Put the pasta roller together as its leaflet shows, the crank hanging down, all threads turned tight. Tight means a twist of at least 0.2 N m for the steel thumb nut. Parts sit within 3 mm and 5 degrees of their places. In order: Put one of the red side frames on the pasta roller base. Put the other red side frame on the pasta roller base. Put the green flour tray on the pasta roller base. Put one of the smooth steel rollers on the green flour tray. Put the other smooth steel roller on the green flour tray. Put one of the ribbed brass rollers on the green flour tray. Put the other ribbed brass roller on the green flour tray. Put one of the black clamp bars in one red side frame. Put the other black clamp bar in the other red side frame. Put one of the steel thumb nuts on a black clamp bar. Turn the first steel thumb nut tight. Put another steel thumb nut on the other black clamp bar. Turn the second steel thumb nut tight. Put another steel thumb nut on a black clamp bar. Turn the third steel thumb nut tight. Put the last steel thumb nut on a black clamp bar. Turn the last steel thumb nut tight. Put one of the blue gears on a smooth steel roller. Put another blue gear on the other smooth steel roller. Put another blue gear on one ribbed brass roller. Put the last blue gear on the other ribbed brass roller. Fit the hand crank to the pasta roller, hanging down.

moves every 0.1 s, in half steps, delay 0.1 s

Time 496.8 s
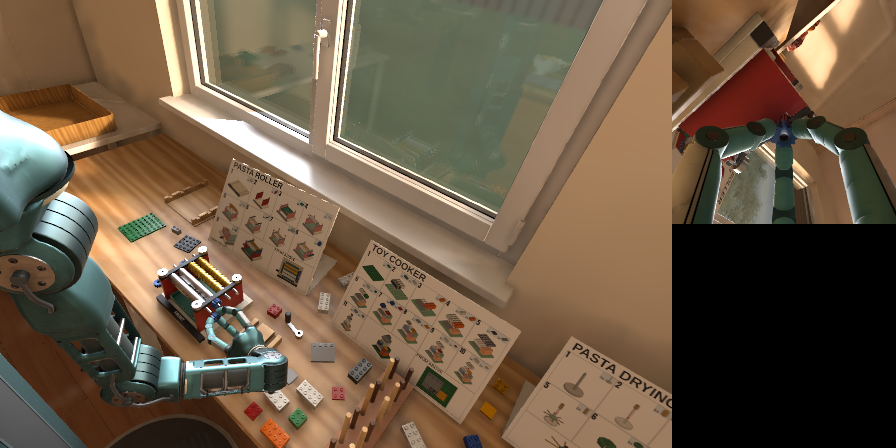C541 R444706388423500564477407471018t500482652i515509652m485509652e422672331

R495500505
R493500505i485492492m514493493
R495498505m514493493
R497498505m514493493
Rm514494493
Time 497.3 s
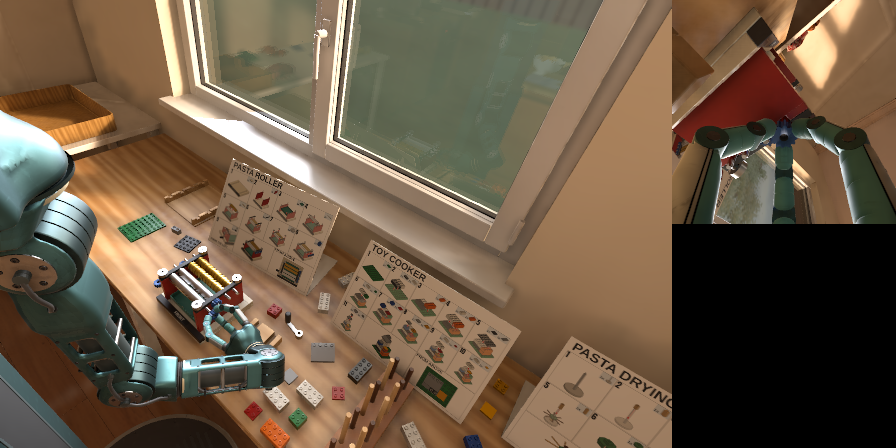C541 R442706389423500564477407471018t500482652i515509652m485509652e421672331

R498500502m514494493
Rm514494493
R496500499m514494493
Rm514494493
R498502502m514494493
